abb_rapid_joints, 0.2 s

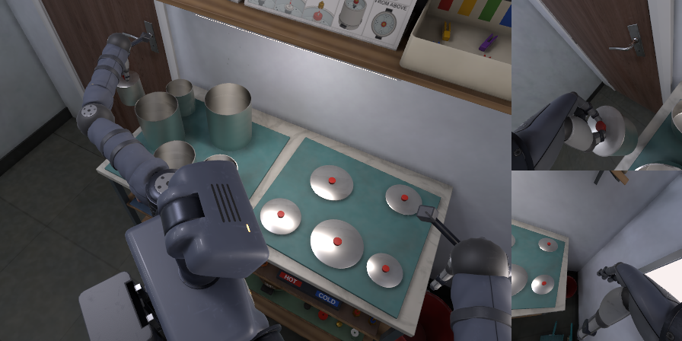R joints -12 137 33 114 110 -57 50, 486 -234 436, 0 0 -100, 100 0 0, 96, tips 15 -12 123, 21 106 124, 4 106 125, -13 107 122, -28 104 102. L joints 86 108 -81 52 60 -68 50, 140 923 251, 1 2 -100, 19 -98 -2, 7, tips 15 -31 124, 18 -60 125, 7 -45 62, -10 -43 56, -22 -42 51. Torso joints 730. Base. Camera 8 -252 1113, 31 51 -80, 86 -51 1
T_ROB_R: MoveAbsJ [-11.7,137.4,33.2,113.8,110.3,-56.8,50.1], vmax, fine, tool0;
T_ROB_R: g_MoveTo 96.0;
T_ROB_R: Set_thumb [14.9,-12.0,123.1];
T_ROB_R: Set_index [21.1,105.6,124.2];
T_ROB_R: Set_middle [3.9,106.3,125.3];
T_ROB_R: Set_ring [-12.5,106.7,121.6];
T_ROB_R: Set_little [-28.2,104.4,102.2];
T_ROB_L: MoveAbsJ [85.6,108.0,-80.8,52.1,60.1,-68.0,49.9], vmax, fine, tool0;
T_ROB_L: g_MoveTo 6.5;
T_ROB_L: Set_thumb [15.0,-31.1,123.9];
T_ROB_L: Set_index [18.2,-59.8,125.4];
T_ROB_L: Set_middle [6.5,-45.3,62.3];
T_ROB_L: Set_ring [-10.5,-43.0,55.8];
T_ROB_L: Set_little [-21.9,-41.6,50.6];
Set_torso [729.6];
Set_base [0.0,0.0,0.0];

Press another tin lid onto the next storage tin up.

T_ROB_R: MoveAbsJ [-11.5,137.3,33.1,113.9,110.3,-56.8,50.0], vmax, fine, tool0;
T_ROB_L: MoveAbsJ [85.1,101.1,-75.4,45.4,59.9,-67.0,41.8], vmax, fine, tool0;
T_ROB_L: g_MoveTo 0.0;
T_ROB_L: Set_thumb [20.1,-58.3,113.5];
T_ROB_L: Set_index [20.2,-33.2,112.5];
T_ROB_L: Set_middle [6.5,-45.4,62.3];
T_ROB_L: Set_ring [-10.7,-43.2,55.6];
T_ROB_L: Set_little [-21.5,-41.6,50.5];
